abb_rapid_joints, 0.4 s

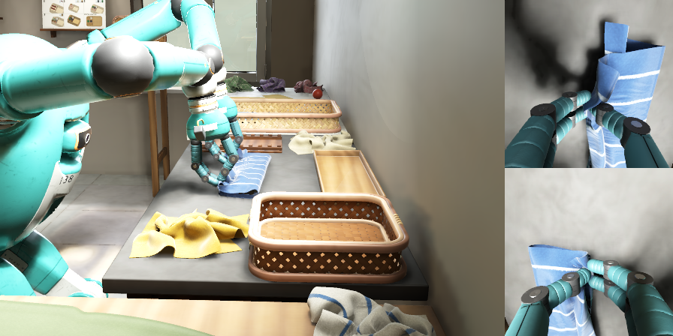R joints 125 62 -83 118 90 -82 -94, 487 -103 34, 18 -1 -98, -98 5 -18, 0, tips 0 -6 142, 12 6 145, -12 7 145. L joints 149 56 -113 115 -79 61 79, 490 81 35, 18 0 -98, 98 -6 18, 0, tips 0 6 147, 12 -5 148, -12 -7 148. Torso joints 327. Base. Camera 609 -1269 391, -4 96 -27, 100 4 0
T_ROB_R: MoveAbsJ [125.0,62.5,-83.4,117.5,89.7,-81.9,-93.8], vmax, fine, tool0;
T_ROB_R: g_MoveTo 0.0;
T_ROB_R: Set_thumb [0.0,-5.8,142.3];
T_ROB_R: Set_index [11.5,6.2,144.5];
T_ROB_R: Set_middle [-11.5,6.7,145.0];
T_ROB_L: MoveAbsJ [148.8,56.2,-112.8,114.8,-79.0,61.2,79.0], vmax, fine, tool0;
T_ROB_L: g_MoveTo 0.0;
T_ROB_L: Set_thumb [0.0,6.4,146.7];
T_ROB_L: Set_index [11.5,-5.1,147.6];
T_ROB_L: Set_middle [-11.5,-6.8,148.4];
Set_torso [327.4];
Set_base [0.0,0.0,0.0];

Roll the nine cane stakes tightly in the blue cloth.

T_ROB_R: MoveAbsJ [125.6,63.8,-84.3,121.5,89.4,-80.9,-93.1], vmax, fine, tool0;
T_ROB_R: Set_thumb [0.0,4.2,137.3];
T_ROB_R: Set_index [11.5,-0.6,141.1];
T_ROB_R: Set_middle [-11.5,-2.0,141.5];
T_ROB_L: MoveAbsJ [150.3,56.8,-113.2,120.7,-80.9,60.5,86.5], vmax, fine, tool0;
T_ROB_L: Set_thumb [0.0,-14.2,136.0];
T_ROB_L: Set_index [11.5,10.6,140.1];
T_ROB_L: Set_middle [-11.5,11.0,139.6];
Set_base [0.0,0.1,0.0];
